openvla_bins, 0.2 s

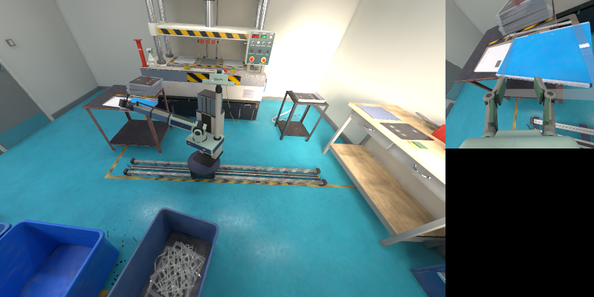R -1035 -495 1633, -35 -28 90, 89 21 41, 55. Base. Camera 1744, 5 -72 -69

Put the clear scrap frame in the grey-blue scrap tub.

129 146 139 129 115 182 145 128 128 128
